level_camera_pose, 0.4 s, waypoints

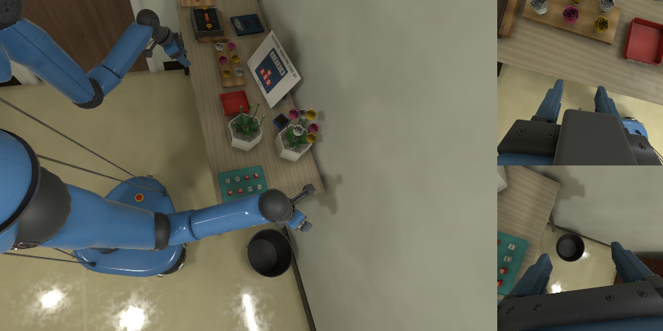R 261 823 178, 50 86 8, 64 -30 -71, 94. L -138 912 843, 47 86 17, 33 0 -94, 52. Base. Camera 1856, 13 92 38, 99 -14 0
R565706294550586508564470429094 L465728461547586517533500406052 B500500500

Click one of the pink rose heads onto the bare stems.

L465728460547586517533500406052 B547587458
